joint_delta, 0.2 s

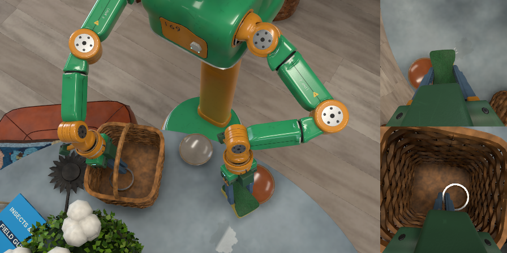R joints 80 3 -107 35 121 -68 -93, 439 -8 57, -11 35 -93, 89 44 7, 6. L joints 54 73 -70 126 -127 89 -64, 333 306 86, 21 27 -94, 88 -46 6, 47. Torso joints 775. Camera 599 330 1122, -32 -21 -92, -55 84 -1

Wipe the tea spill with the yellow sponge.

R473480500481489520498495 L500500500500500500500499
